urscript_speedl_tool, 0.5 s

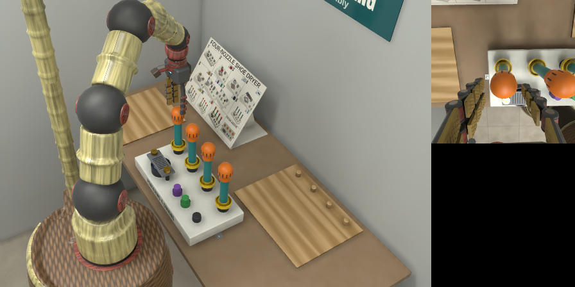R -95 1109 1376, 0 100 0, 55 0 -84, 61. Base. Camera 2144, 3 69 73, 100 -4 0

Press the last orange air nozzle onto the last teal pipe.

speedl(in_tool([-0.063, 0.055, -0.122, 0.00, 0.00, 0.00]), a=5)
rq_move(121)
set_base([0.000, 0.000, 0.000])
